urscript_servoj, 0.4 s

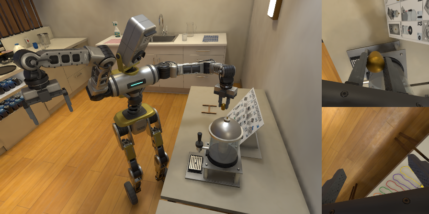R joints 142 -13 98 80 41 103 105, 345 -429 562, 0 0 -100, -10 100 0, 110. L joints 84 65 -67 95 -91 108 139, 441 369 331, -1 0 -100, 94 35 -1, 28. Torso joints 466. Base. Camera 1056 -349 941, -74 39 -55, 51 86 -8
servoj([2.4739, -0.2264, 1.7026, 1.3895, 0.7136, 1.8005, 1.8374]) # right
rq_move(0) # right
servoj([1.4656, 1.1367, -1.1706, 1.6553, -1.5880, 1.8830, 2.4333]) # left
rq_move(189) # left
set_torso([0.466])
set_base([0.000, 0.000, 0.0000])

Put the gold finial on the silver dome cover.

servoj([2.4687, -0.2277, 1.6973, 1.3940, 0.7185, 1.8003, 1.8327]) # right
servoj([1.7631, 0.8566, -1.4093, 1.3774, -1.5001, 1.9004, 2.4595]) # left
rq_move(213) # left
set_torso([0.468])
set_base([0.000, 0.000, -0.0002])
